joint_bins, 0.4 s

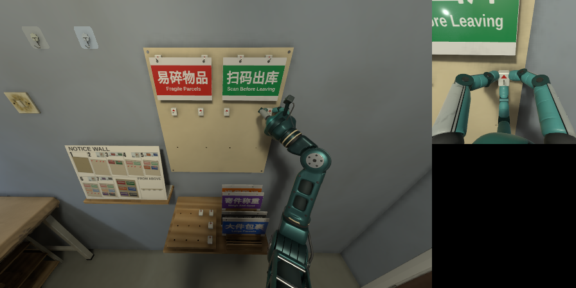R joints -57 52 100 78 -61 84, 279 599 533, 8 100 4, 87 -5 -49, 20, tips 0 -18 151, 16 9 151, -16 9 150. Torso joints 594. Base. Head 86 33. Camera 36 83 734, 6 84 -54, 100 -7 0

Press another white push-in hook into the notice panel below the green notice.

128 129 125 129 128 126 34 128 128 128 128 128 128 128 127 127 128 128 128 128 128 128
